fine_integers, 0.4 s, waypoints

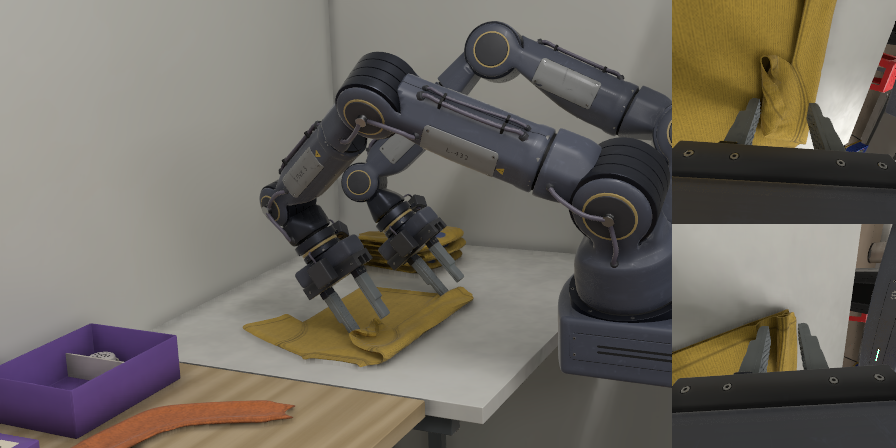R 430 -87 814, -67 -1 -74, -74 -1 67, 30. L 467 142 815, -58 0 -82, -82 -1 58, 51. Base. Camera -308 1589 1362, 48 -85 -23, -87 -48 -5
43017,-8672,81393,17965,-17776,-6876,3019,46709,14234,81476,18751,-18642,-5950,5116,0,0,0

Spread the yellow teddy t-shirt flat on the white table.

44923,-8628,82246,18850,-18587,-5880,3019,46559,14413,81653,20351,-20205,-3699,6015,-3,1,0
